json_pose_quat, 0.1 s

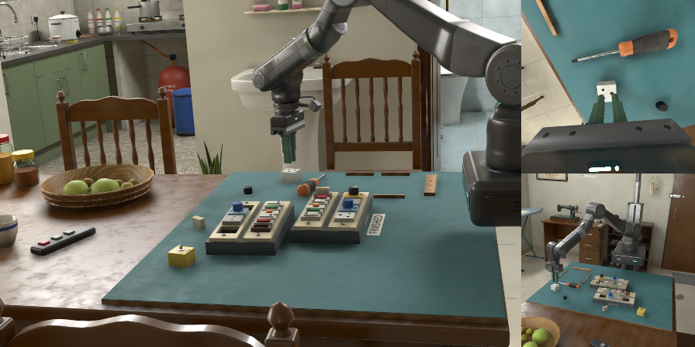R 599 -427 77, 0 1 -100, 31 95 1, 13. Base. Camera 270 1503 573, 20 -94 -26, -98 -19 -7
{"arm": {"position": [0.599, -0.427, 0.077], "rotation": [0.001, -0.155, -0.988, -0.003], "gripper": 0.013}, "base": [0.000, 0.000, 0.000]}

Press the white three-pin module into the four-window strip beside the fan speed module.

{"arm": {"position": [0.599, -0.430, 0.072], "rotation": [-0.002, -0.160, -0.987, -0.001]}}
